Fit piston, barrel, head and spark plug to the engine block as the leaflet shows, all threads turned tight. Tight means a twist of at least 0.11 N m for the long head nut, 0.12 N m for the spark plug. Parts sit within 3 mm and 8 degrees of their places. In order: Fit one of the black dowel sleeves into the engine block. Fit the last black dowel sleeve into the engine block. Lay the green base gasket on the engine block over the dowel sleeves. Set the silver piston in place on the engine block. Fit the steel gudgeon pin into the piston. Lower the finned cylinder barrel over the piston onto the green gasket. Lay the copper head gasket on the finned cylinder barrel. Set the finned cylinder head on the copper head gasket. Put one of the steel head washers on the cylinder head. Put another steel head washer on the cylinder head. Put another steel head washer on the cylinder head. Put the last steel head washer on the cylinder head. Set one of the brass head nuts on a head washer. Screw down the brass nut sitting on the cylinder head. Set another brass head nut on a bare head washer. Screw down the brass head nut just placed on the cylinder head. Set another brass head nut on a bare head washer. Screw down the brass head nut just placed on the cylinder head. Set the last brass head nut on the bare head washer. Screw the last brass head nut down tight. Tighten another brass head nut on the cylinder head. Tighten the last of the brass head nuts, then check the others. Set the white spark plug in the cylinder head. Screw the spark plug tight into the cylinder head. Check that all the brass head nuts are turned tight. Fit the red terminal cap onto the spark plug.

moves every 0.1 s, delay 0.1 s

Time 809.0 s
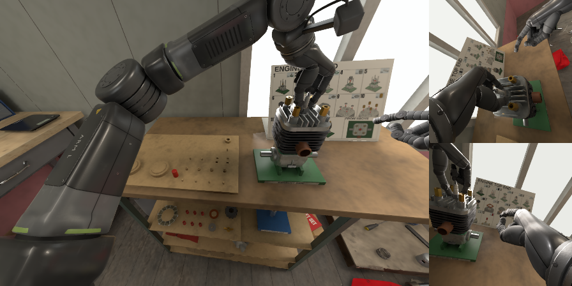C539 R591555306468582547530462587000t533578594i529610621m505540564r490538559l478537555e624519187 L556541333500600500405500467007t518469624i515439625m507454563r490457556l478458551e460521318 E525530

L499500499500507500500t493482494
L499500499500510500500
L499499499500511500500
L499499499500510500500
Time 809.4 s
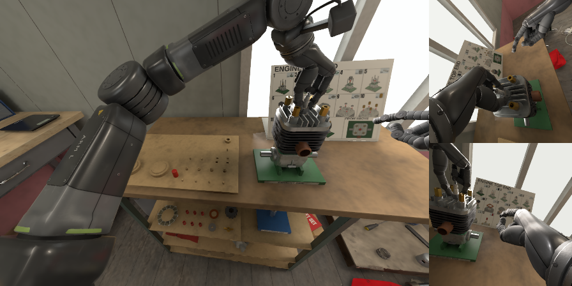C539 R591555306468582547530462587000t533578594i529610621m505540564r490538559l478537555e624519187 L556541333500600500403500476007t518469624i515439625m507454563r490457556l478458551e460522318 E525530

L499499499500507500500
L499500499500504499500
hold
hold
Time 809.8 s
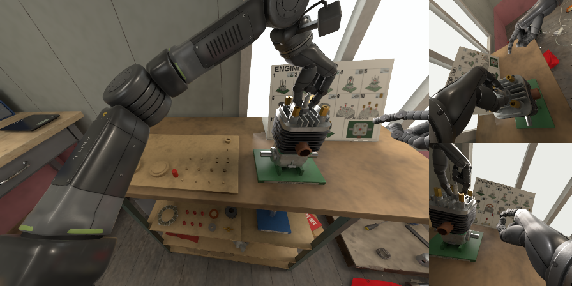C539 R591555306468582547530462587000t533578594i529610621m505540564r490538559l478537555e624519187 L556541333500600501401500484008t518469624i515439625m507454563r490457556l478458551e461523319 E525530

L499500500500505500500t492482494i504519493
L499500500500509500500
L499500500500510500500
L499499500500509500500
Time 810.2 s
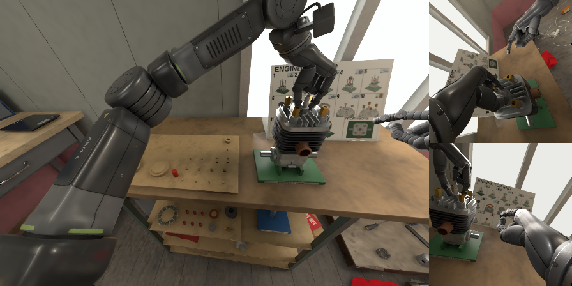C539 R591555306468582547530462587000t533578594i529610621m505540564r490538559l478537555e624519187 L556541333500600501401500489007t518469624i516439625m507454563r490457556l478458551e461524319 E525530

L499499501500505500500
Lt495483494i500514495
hold
Lt503482494i501515494
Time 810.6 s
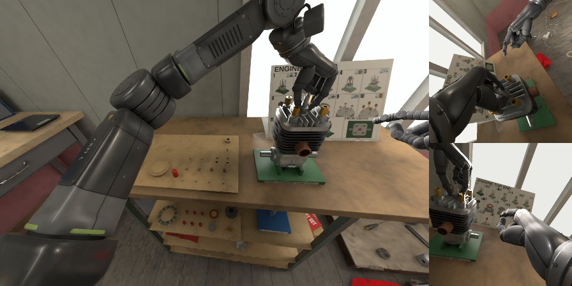C539 R591555306468582547530462587000t533578594i529610621m505540564r490538559l478537555e624519187 L556541332500600500400500497004t514468624i517443625m506454562r489457555l478458551e463525319 E525530

L498499502
Le498495499
hold
hold
Lt500482494
